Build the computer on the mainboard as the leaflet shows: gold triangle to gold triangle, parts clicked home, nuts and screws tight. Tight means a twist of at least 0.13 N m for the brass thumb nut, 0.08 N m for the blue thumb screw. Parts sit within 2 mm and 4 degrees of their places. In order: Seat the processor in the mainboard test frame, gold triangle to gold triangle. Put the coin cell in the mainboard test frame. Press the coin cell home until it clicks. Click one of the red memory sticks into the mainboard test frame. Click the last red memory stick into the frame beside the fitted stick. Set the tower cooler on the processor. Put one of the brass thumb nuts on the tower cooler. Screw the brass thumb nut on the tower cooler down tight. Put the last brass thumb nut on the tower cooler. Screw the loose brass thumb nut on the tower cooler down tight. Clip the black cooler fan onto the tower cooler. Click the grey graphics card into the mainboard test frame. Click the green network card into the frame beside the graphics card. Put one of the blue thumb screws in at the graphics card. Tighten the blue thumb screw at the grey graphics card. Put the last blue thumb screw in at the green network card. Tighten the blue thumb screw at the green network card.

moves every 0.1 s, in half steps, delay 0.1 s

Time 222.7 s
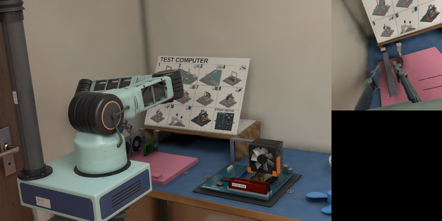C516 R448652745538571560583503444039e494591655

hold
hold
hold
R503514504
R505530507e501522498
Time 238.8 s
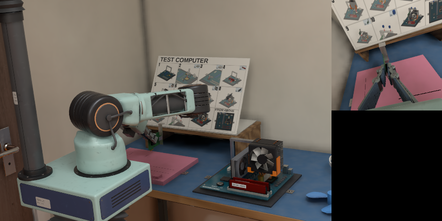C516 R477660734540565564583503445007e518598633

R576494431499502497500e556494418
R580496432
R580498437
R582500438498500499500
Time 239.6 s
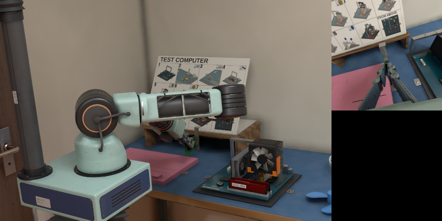C516 R513659706541565563583501444007e537592592

R590506453
R588508456
R584512465501502498500
R573514473e498502450
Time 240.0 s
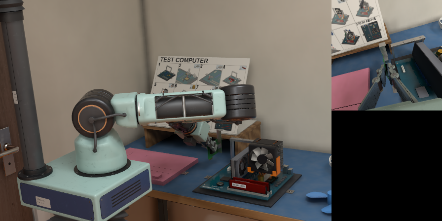C516 R532660696542565563583500444007e538588575

R554514484e498506468
R536512491
R517506497
hold
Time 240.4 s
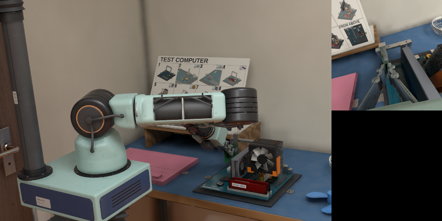C516 R543663693543565563583500444007e538589570

hold
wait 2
R500502500
R503506499501500498500
R504508502
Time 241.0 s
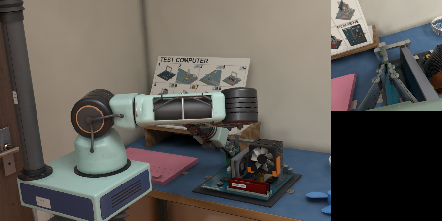C516 R543663693543564563583500444007e538589570

R504510502
R501510503
R500510500
R500508500
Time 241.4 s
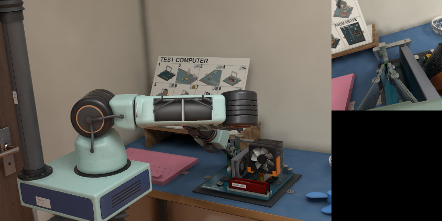C516 R544665694543564563583499444007e538591571

R500508500
R500508500
R498508499
R501506498
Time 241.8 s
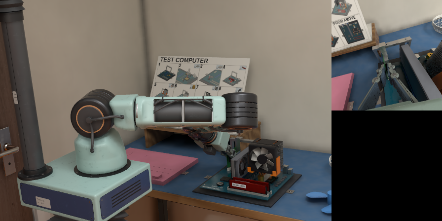C516 R544667694543564564583500444007e538593571

R501506498
hold
hold
hold
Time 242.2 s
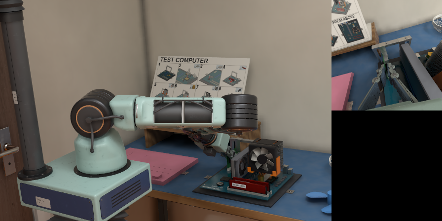C516 R543668694543564564583500444007e538593570

R499512497
R499520497
R497526496497500501500
R498532495
R498538495
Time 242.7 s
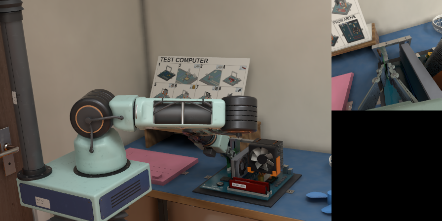C516 R543668694544563564583499444007e538594570

R498542495
hold
R496542494
hold
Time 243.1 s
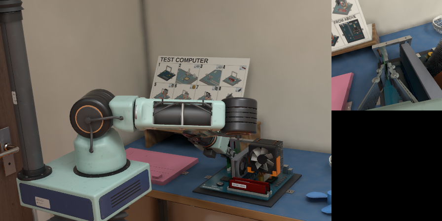C516 R543668694544562565583499444007e538595570

R496540494
R498530495
R500518496
R499508497
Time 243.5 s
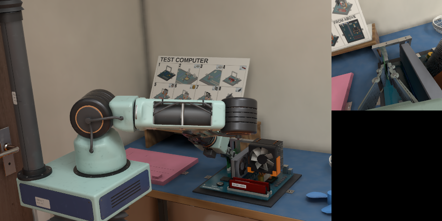C516 R543668694544562565583499444007e538595570

R499500497
R501496498
R501492498
hold
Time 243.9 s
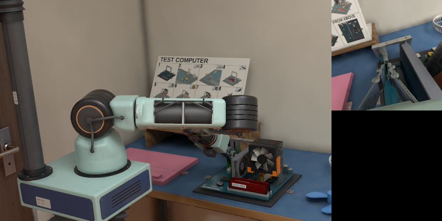C516 R543668694543563564583500444007e538593570

hold
R501496498
R500500500497500501515
hold
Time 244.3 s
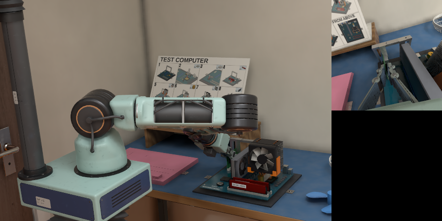C516 R543668694543564564583500444007e538593571

hold
hold
hold
hold
hold
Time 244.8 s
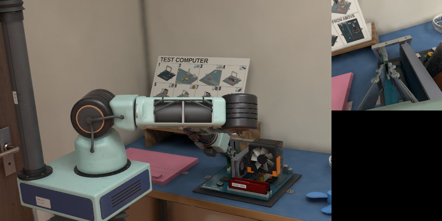C516 R544668694543564564583499444021e538592571

hold
R498498499
R495486493
R491474487
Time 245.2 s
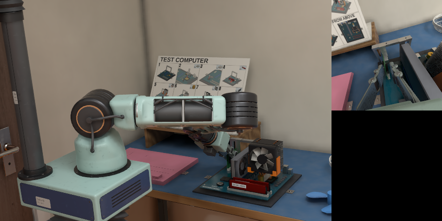C516 R543667693543564563583499444022e538591571

R491472487e499488484
R495478488e500488487
R495488493
R498494499
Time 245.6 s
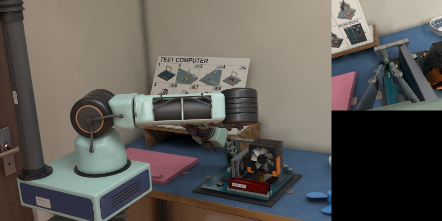C516 R542662691543564563583499444022e538588568

hold
hold
R487486503496498498500
R472470506491492496508
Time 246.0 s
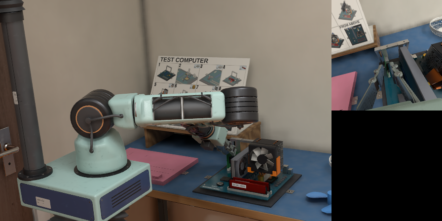C516 R541660691543565563583498445022e538586569

R456464512481484493500
R446466516473478491500
R423468520465470490500e483402581
R406474523459466489500e474406594
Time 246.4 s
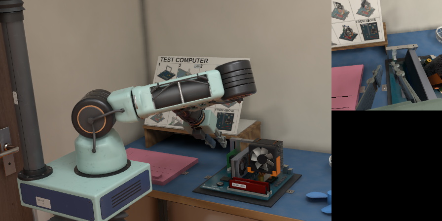C516 R528653694538573556591483461030e536568581

R396484527460464491500e466422601
R392492529463464493500e462442600
R393500528467464495500e462464595
R390506529469466496500e462480595
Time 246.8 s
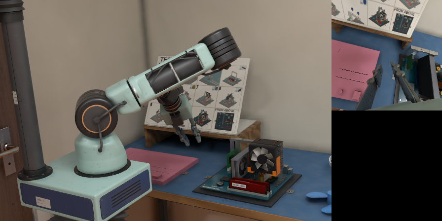C516 R505651700529585543595471494030e528555603

R392510529472466498500e461494592
R392512529474466498500e459504589
R391516527473464500500e458514586
R391520527475464501500e457522584
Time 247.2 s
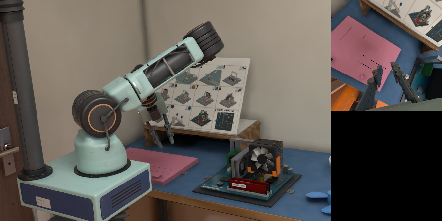C516 R481653706521593531592471525030e519555623

R393522528476464504500e453528582
R391524527476462504500e447534581
R395526529475458506500e445540576
R398526526474456507500e446548569
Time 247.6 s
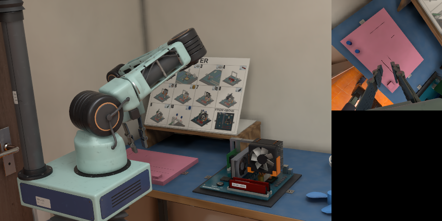C516 R457658713512598517581481556030e507562641

R413524522478458509500e452548557
R426524519482462509500e458544544
R439522515487468509500e462538537
R450520511490474506500e465530530
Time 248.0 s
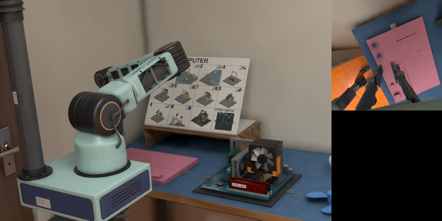C516 R440664717502600503562496578030e496572652

R462518510494484504500e472524522
R471516508496492503500
R487508505
R497502501
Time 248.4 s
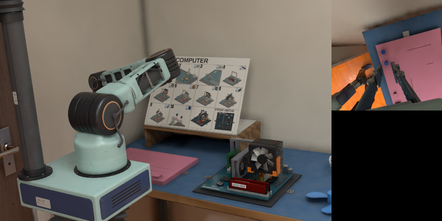C516 R434667718500600499556500583030e491576656

hold
hold
hold
R499512502
R499524502
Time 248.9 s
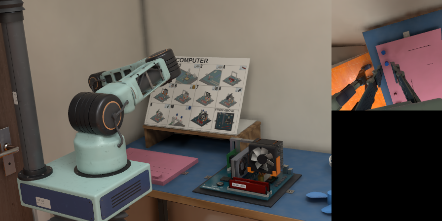C516 R434667718500600500556500583030e491576656

R500528500
R500524500
R500520500
R500516500
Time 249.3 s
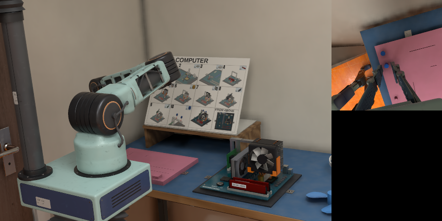C516 R434673718500600500556500583030e491579657

R500510500
hold
hold
R500500500502500501479
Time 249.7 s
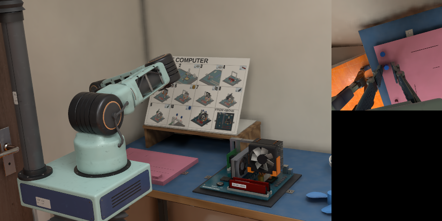C516 R434675719500600500556500583030e491580657

hold
hold
hold
hold
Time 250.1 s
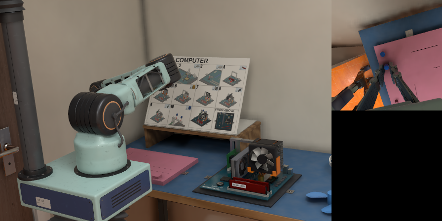C516 R434675718500600501556500583015e491580657

hold
R500498500500500500494
R500500500500500500504
R500500500
hold
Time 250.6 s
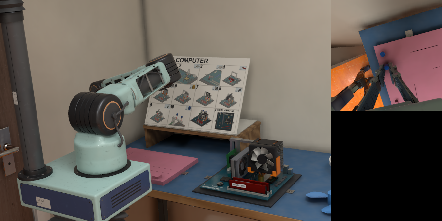C516 R434674718500600501556500583014e491580657

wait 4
R500486500
R503472499500498500500
R513456497500492500500
R527444495500486500500
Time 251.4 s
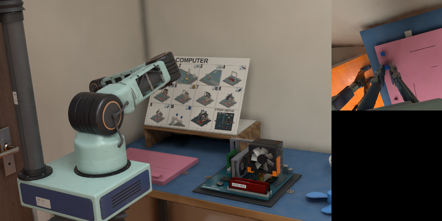C516 R434670718500600501555499584014e492576655

R550444493498476499500e536474473
R568452489498468499500e545482467
R585462486500466500500e554484458
R595466484500466500500e557486452
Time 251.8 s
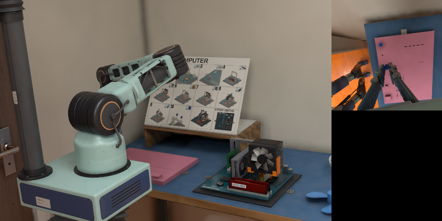C516 R446659717500600501537499593014e502571648

R602474483498468499500e553490450
R602478483498470499500e549492450
R604480484498472499500e547496450
R604482484500472500500
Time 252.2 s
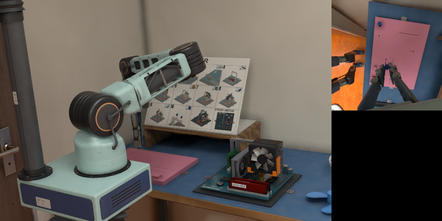C516 R468653713499600500514500599014e514569636

R604486484500474500500
R605486482498474499500
R605486482499474497500
R604488484501474498500e528504456
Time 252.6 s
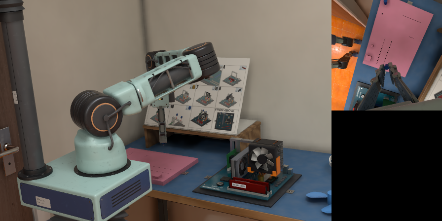C516 R491650709499600500494500600014e522569626

R604488484500474500500e526510461
R604490484500476500500e521508466
R604492484501476498500e518504469
R605492482499474497500e514508476
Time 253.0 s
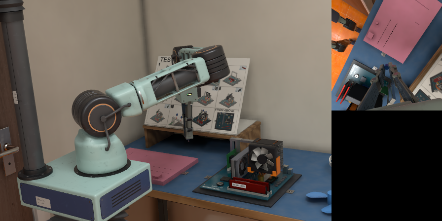C516 R514647706499600500475499597014e527570618

R605492482499472497500
R605494485500472500500
R604496484500470500500
R606496483499468497500
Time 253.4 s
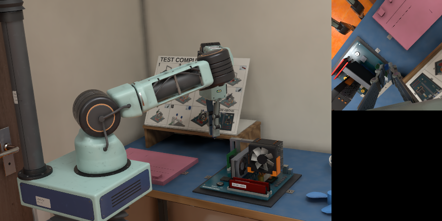C516 R537646702498600500455499589014e529573615

R599498484499466497500
R595500484501464498500
R587504487501468498500
R577506489499472497500
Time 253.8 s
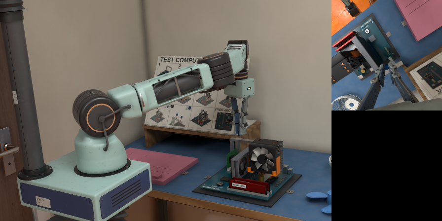C516 R559645698498600499434499575014e528576617

R555508492499482497500
R536506495501490498500
R521502499
hold
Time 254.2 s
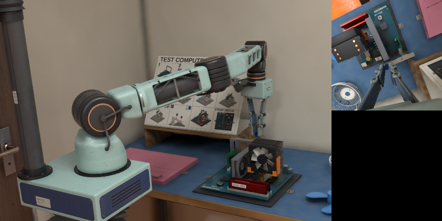C516 R570647696499600499425499567014e526578621

R499500502499500497500
hold
hold
hold
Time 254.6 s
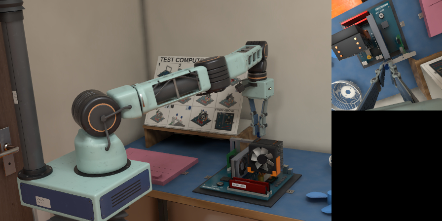C516 R571647696500600499425501567014e526577621

R499504502
R499508502
R499510502
R499510502
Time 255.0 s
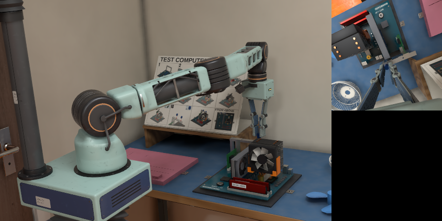C516 R570648697500600499425501567014e526578622

R500510500
R500508500
R500506500
R500506500
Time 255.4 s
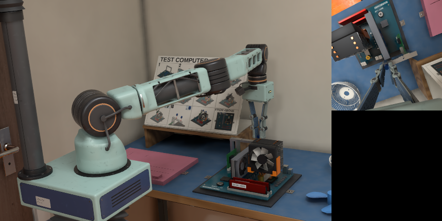C516 R570650697500600499425501567014e526579622

R500506500
R500504500
hold
hold
R500502500501516498500
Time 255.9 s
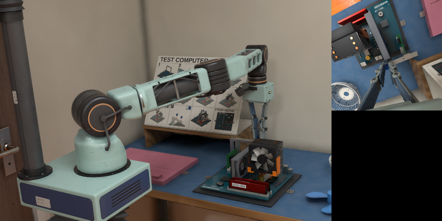C516 R570650697500600499425501567014e526579622

R500500500501536498500
R500500500500566500500
R500500500500590500500
R500500500500600500500
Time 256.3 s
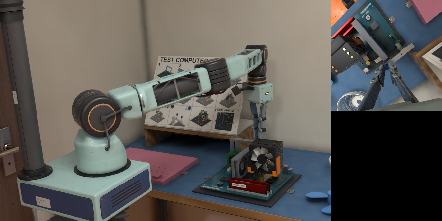C516 R570650697500600499463501593014e527578621

R500500500500604500500e500506500
R500500500500602500500
R500500500500602500500
R500500500501604498500
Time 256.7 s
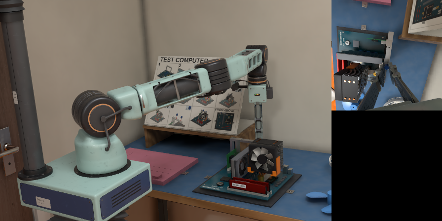C516 R570650697500600499539501592014e527579621

R500500500501604498500
R500500500500604500500
R500500500500604500500
R500500500500602500500
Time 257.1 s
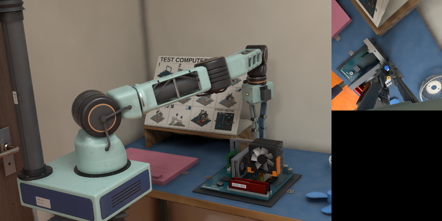C516 R570650697500600499593500537014e527578621

R500500500500602500500
R500500500501602498500
R500500500501602498500
R500500500500602500500
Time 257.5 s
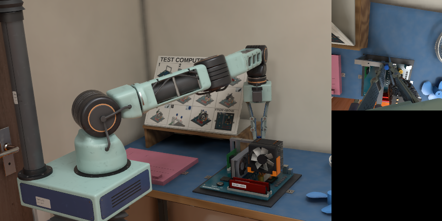C516 R570650697500600500592500462014e527576621

R500500500500604500500
R500500500500604500500
R500500500500604500500
R500500500500602500500
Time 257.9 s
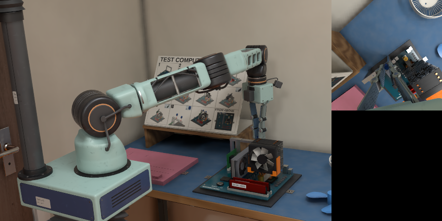C516 R570650697500600500539500408014e526575621

R500500500500604500500e500502504
R500500500500604500500
R500500500500604500500
R500500500500604500500
